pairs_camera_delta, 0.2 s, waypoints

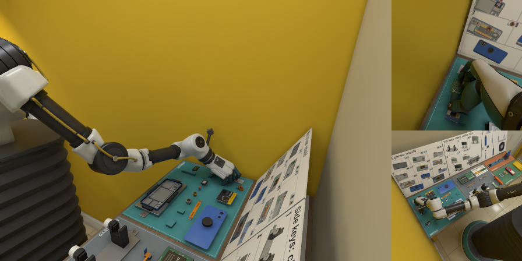R 132 197 915, 20 69 69, 88 19 -44, 24, tips 17 20 106, 17 74 108, 6 43 75, -10 40 66, -22 39 60. Base. Camera 521, 1 -93 -37

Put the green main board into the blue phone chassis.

position x=+0 y=+0 z=+0 rotation rx=-0.4 ry=+0.0 rz=+0.1 grip=+1 thumb thumb_x=+0 thumb_y=+0 thumb_z=+0 index index_x=+0 index_y=-1 index_z=+0 middle middle_x=+1 middle_y=+0 middle_z=+0 ring ring_x=+0 ring_y=+0 ring_z=+0 little little_x=+1 little_y=-1 little_z=+0 | base forward=+0 left=+0 turn_left=+0.0
